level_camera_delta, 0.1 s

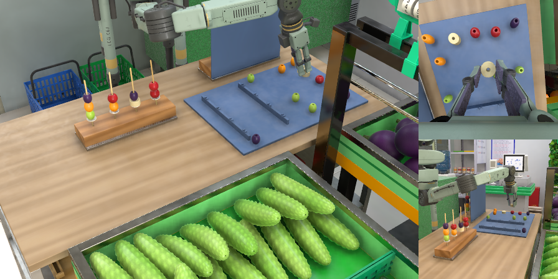R 283 814 1435, 28 96 10, 37 -1 -93, 30. Base. Camera 934, -1 61 79, 100 1 0

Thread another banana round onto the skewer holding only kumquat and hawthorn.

R438481481501500501496 B500500500
